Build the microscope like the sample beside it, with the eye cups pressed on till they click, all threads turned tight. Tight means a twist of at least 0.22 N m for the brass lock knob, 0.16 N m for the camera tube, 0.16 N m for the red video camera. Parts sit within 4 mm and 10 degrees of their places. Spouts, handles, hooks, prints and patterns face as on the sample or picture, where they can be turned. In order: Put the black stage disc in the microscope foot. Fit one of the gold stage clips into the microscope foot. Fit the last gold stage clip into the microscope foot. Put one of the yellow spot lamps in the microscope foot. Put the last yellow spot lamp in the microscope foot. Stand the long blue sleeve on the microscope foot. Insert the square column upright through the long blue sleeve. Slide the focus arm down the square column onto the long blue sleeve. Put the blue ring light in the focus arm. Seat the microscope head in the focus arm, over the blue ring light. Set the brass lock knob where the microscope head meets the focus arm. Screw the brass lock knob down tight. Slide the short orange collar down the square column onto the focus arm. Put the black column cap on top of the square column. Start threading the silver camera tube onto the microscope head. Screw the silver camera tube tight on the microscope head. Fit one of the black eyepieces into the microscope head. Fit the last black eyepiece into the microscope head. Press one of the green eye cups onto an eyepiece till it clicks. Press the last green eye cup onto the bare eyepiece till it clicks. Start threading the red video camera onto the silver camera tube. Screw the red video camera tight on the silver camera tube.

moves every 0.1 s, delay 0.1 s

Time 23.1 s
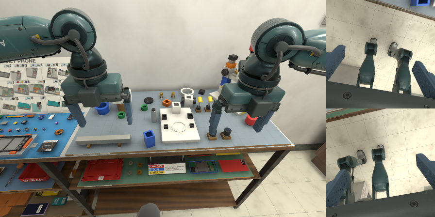C538 R548572310500600500600500507110e616528282 L464570314500600499600500508110e396521282 E495538

hold
B504498496
B513493486
B526487472
B538480459
B547475449
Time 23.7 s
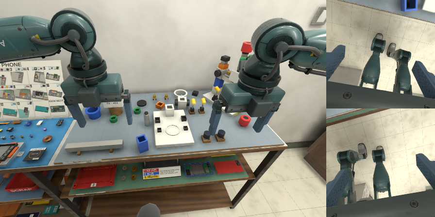C538 R548572310500600500600500507110e617528283 L464570314501600499600499508110e396521283 E495538

B552472443
B554470441
B552471443
B547474448
B539479457
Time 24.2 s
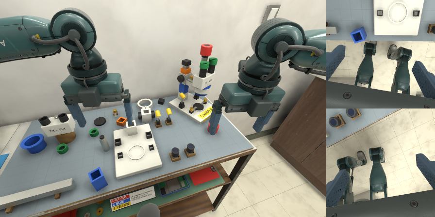C539 R548573310500600500600500507110e616528282 L464570314500600499600500508110e396520282 E495538

B528485469
B515492483
hold
hold
hold
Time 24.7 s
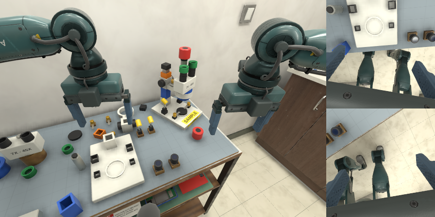C538 R548572310500600500600500507110e616528282 L464570314500600499600500508110e396521282 E495538

hold
hold
hold
hold
E509500
E532499
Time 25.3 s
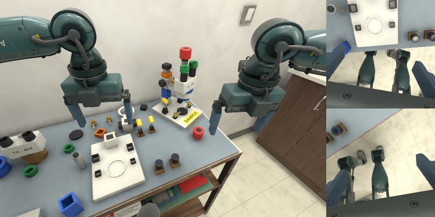C538 R548572310500600500600500507110e617528282 L465570314500600499600500508110e397521283 E496538

E563498
E586497
E591496
E574497
hold
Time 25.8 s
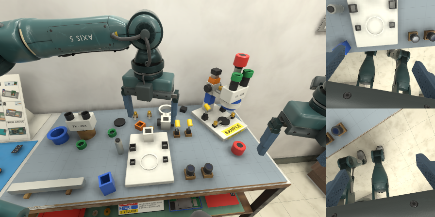C538 R577573285500600500595500469110e630528234 L501571321500600499595500470110e426521317 E518538

hold
hold
hold
hold
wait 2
L496504506500497500468
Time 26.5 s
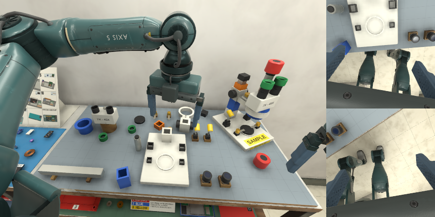C537 R581573280500600500593500462110e630528225 L508571321500600499593500463110e433521323 E522538

L492509514500493500500
L486516524500489500500
L482521532500485500500
L479524537500483500500
L478525539500482500500
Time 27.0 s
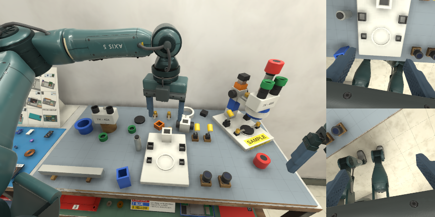C537 R581573280500600500593500462110e630528225 L500579334500600499599500484078e426527322 E522538

L478525539501482500500
L478526539501481500500
L478525539501482500500
L478525539501482500500e496509500
L478525539501482500500e497509500
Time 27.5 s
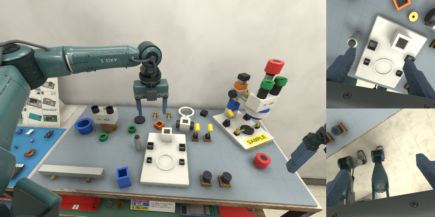C537 R581573280500600500593500462110e630528225 L488593355500600499598500518078e421534322 E522538

L479525539500481500500e502510502
L478525539500481500500
L478525539501482500500
L478525539501482500500
L479525538501482500500
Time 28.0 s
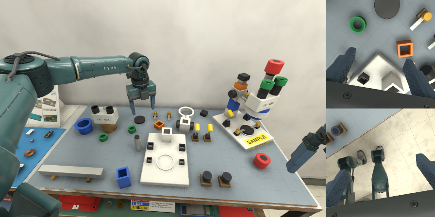C537 R581573280500600500593500462110e630529225 L477607375500600499586501550078e424540323 E522538

L482523534501484500500
L485521529501487500500
L490518519501491500500
L496514510
L499507504501499500500
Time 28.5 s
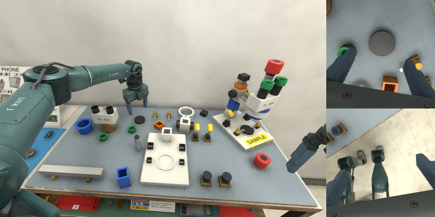C537 R581573280500600500593500462110e630529225 L470618388500600500574500567078e431547326 E522538

L500502501
hold
hold
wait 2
L500506500
L501513500500500499500
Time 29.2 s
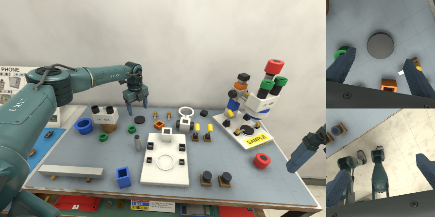C537 R581573280500600500593500462110e630529225 L470619388500600500574500567078e431547326 E522538

L501520499
L501524500
L500524500
L501520500
L500515500
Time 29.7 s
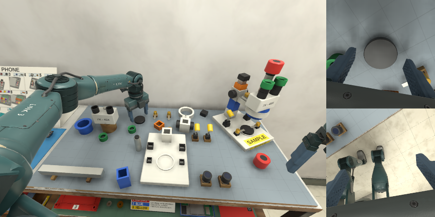C537 R581573280500600500593500462110e630529225 L470630388500600500574500567078e434553326 E522538

L500510500
L500505500
hold
hold
L500500500499499500470
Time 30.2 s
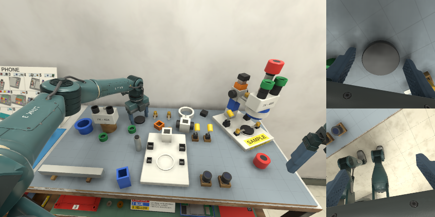C537 R581573280500600500593500462110e630529225 L470633388501600500574499567078e434554326 E522538

hold
L500500500500500500500
hold
hold
hold
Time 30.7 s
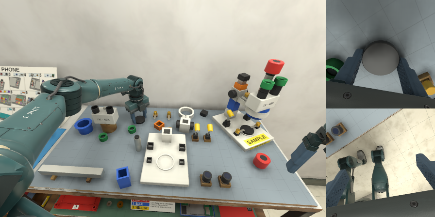C537 R581573280500600500593500462110e630529225 L470633388500600500574500568056e435555326 E522538

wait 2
L500492500
L501483498500501500500
L505477491500504500500
L510475481500508500500
L517477468500513500500
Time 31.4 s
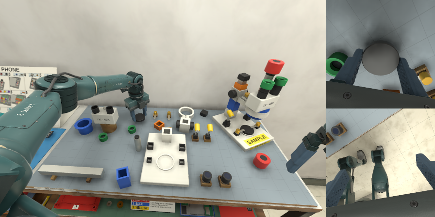C537 R581573280500600500593500462110e630529225 L471626385500600500576500564056e430549325 E522538

L522480458499517500500e480481495
L524481454499519500500
L525481453499519500500
L525482453499520500500
L525482453499520500500
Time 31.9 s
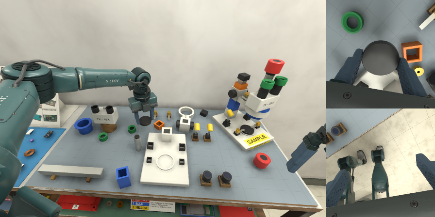C537 R581573280500600500593500462110e630528225 L483615363501600500593499537056e421541323 E522538

L526481453500520500500
L526482453500520500500
L525485454499519500500
L524491455499519500500
L522502460500520500500
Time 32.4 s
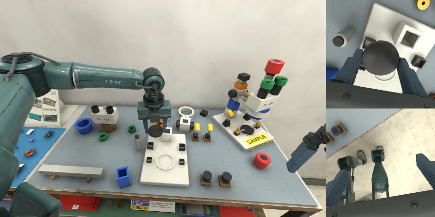C537 R581573280500600500593500462110e630528225 L496606338501600500600499502056e424538323 E522538

L520514464500519500500
L515527474499516500500e518508506
Re500499500 L509535483499513500500
L504531492500508500500
L502521497500504500500
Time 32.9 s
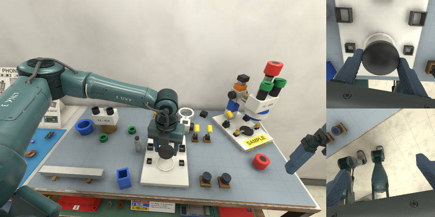C537 R581574280500600500593500462110e630529225 L504618324500600499596499472056e431544326 E522537

L501508501
hold
hold
L500500500
L500501500
L498505499
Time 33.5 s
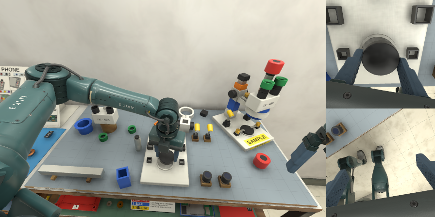C537 R581573280500600500593500462110e630529225 L504621324501600499596499470056e432545326 E522538

L496510498e501500500
L496512498e501501500
L499510500e501504500
L500508500
L500507500
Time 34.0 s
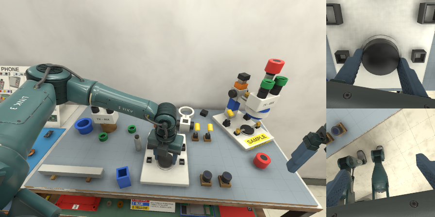C537 R581573280500600500593500462110e630528225 L503626323500600499596499471056e432546326 E522538

hold
hold
hold
L500500500
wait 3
L500500500500500500510
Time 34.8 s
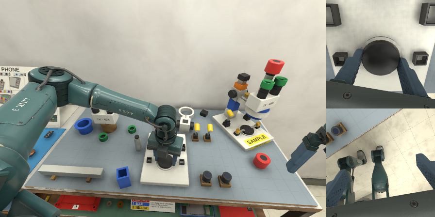C537 R581573280500600500593500462110e630528225 L503627323501600499596499471056e432547326 E522538

hold
hold
hold
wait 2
L500492500
L499483502501500501472
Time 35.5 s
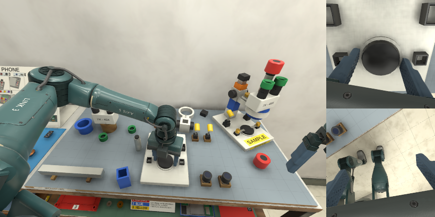C537 R581573280500600500593500462110e630528225 L503626323501600499596499471066e432546326 E522538

L497475515503497501500
L495473530504494501500
L493475543506491501500
L492477550507489501500
L492478552508489501500
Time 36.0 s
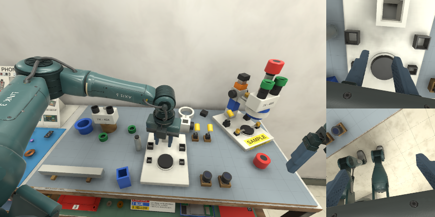C537 R581573280500600500593500462110e630528225 L500613340498600508598503482038e429540325 E522538

L491478553508489500500
L492479553508489500500
L491480553509489500500e507490501
L491485554509489500500
L491491555509489499500
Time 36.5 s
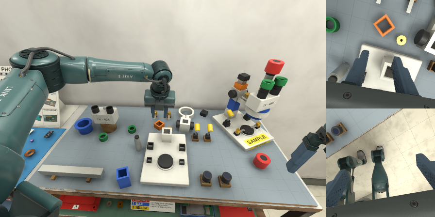C537 R581573280500600500593500462110e630528225 L496603368495598522600504503038e431536325 E522538

L491503554509489499500
L492515550508491499500
L493526540507493499500
L495530530505495499500
L497526518503497499500
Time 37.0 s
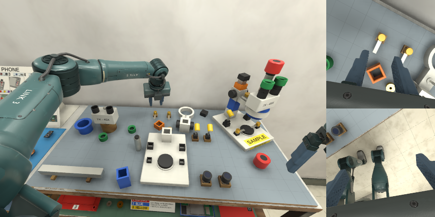C537 R581573280500600500593500462110e630528225 L492611392492594532598501519038e440542327 E522538

L498518509502498499500
L499510503
L500504501
hold
hold
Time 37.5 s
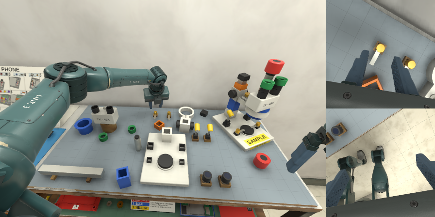C537 R581573280500600500593500462110e630528225 L491616394493594534598500521038e441545327 E522538

L500506502500501500500
L499512505
L498518507
L499521508500501500500
L499522508
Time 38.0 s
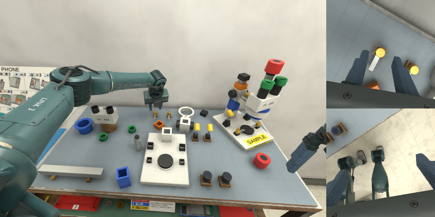C537 R581573280500600500593500462110e630528225 L491623397493594534598500520038e444549327 E522538

L499518507
L499514505
L499509504
L500504502
hold
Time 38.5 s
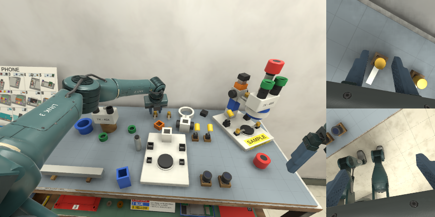C537 R581573280500600500593500462110e630528225 L490630399493594534598500520038e447553327 E522538

hold
L499500500500500500471
hold
hold
hold
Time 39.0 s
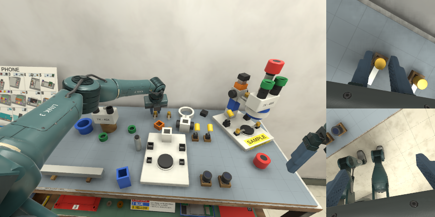C537 R581573280500600500593500462110e630528225 L490630399493594534598500520019e447553327 E522538

hold
hold
hold
L500500500500500500493
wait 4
L500492500
L500484500
L500478499
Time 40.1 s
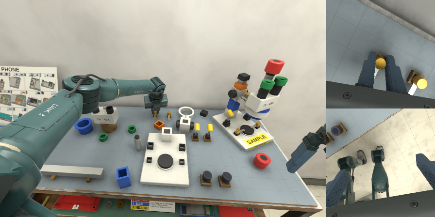C537 R581573280500600500593500462110e630528225 L490628399493594534598500520016e446552327 E522538

L500476498500499500500
L500473493499497500500
L500472486498494499500
L499477472498489498500
L497485459497484497500
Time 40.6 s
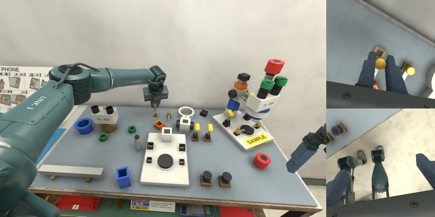C537 R581573280500600500593500462110e630528225 L490614395492594532597500526016e440544327 E522538

L497494449497479498500e479486496
L497500443496476498500
L497503441496475498500
L496504441496473498500
L497504441497471499500
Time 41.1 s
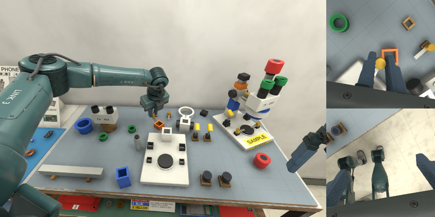C537 R581573280500600500593500462110e630528225 L489611367485596523579498562016e430539325 E522538

L498504440497469500500
L498504444497467501500
L498504449498465502500
L498504455499465503500
L499503462500466504500e507500502
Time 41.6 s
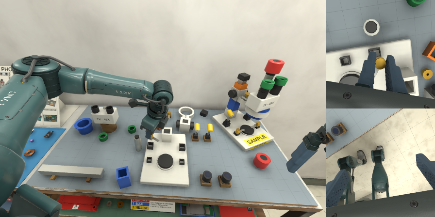C537 R581573280500600500593500462110e630528225 L487613338474596507531501595016e429541325 E522538

L499503469501468505500
L499503475501472505500
L499505483500480503500
L500507490500488502500
L500505495
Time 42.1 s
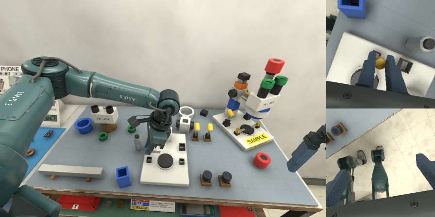C537 R581572280500600500593500462110e630528225 L486614325467594494484501599016e433542326 E522538

hold
L500500500500499500500
hold
hold
L501506501
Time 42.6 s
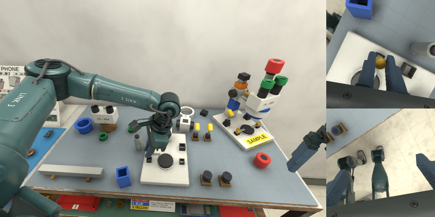C537 R581572280500600500593500462110e630528225 L486615324466594493480500598016e433542326 E522538

L501511501
L500512501
L500509501
L500508500
L500508500501500500500
